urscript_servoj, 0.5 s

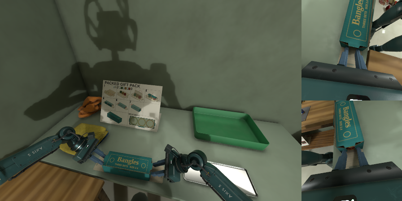R joints 2 27 -28 110 -119 61 -49, 369 -48 32, 18 74 -64, 97 -24 0, 31. L joints 42 49 -61 80 -75 72 -90, 435 207 35, -17 -64 -75, -97 25 1, 21. Torso joints 431. Base. Head -5 34. Camera 117 -7 597, 82 -7 -57, -8 -100 0
servoj([0.0336, 0.4733, -0.4944, 1.9161, -2.0820, 1.0694, -0.8591]) # right
rq_move(183) # right
servoj([0.7368, 0.8529, -1.0567, 1.3897, -1.3085, 1.2595, -1.5718]) # left
rq_move(206) # left
set_torso([0.431])
set_base([0.000, 0.000, 0.0000])
set_head([-0.0814, 0.6017])

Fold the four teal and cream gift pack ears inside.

servoj([0.0491, 0.4493, -0.5130, 1.9062, -2.1069, 1.0707, -0.8415]) # right
rq_move(208) # right
servoj([0.7338, 0.8459, -1.0621, 1.4141, -1.3196, 1.2446, -1.5446]) # left
rq_move(208) # left
